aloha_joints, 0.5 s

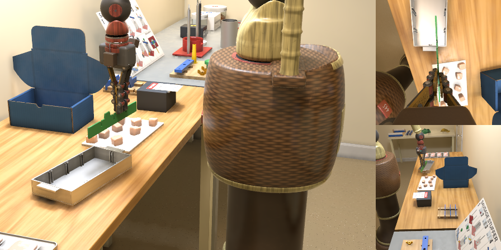R joints -9 9 43 109 -4 18 -58, 435 60 143, 0 -2 -100, 94 -33 1, 3. Torso joints 409. Camera 51 1584 673, 11 -93 -35, -99 -13 1
[-0.159, 0.163, 0.759, 1.908, -0.069, 0.313, -1.009, 0.02, 0.409]

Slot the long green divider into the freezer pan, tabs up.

[-0.414, 0.271, 0.713, 1.764, 0.000, 0.392, -0.784, 0.00, 0.409]
